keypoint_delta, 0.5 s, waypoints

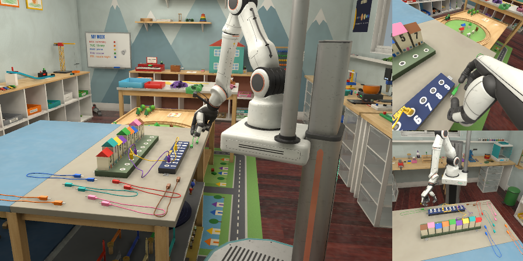R -8 511 1649, -34 92 -20, -18 14 97, 30, tips 23 31 156, 23 102 157, 9 62 105, -14 57 94, -30 55 85. Base. Camera 1338, 0 28 96, 100 -2 0

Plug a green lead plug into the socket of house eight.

R502536507537515517501500504t500500500i500500500m500500501r500500500l500500500 B500500500
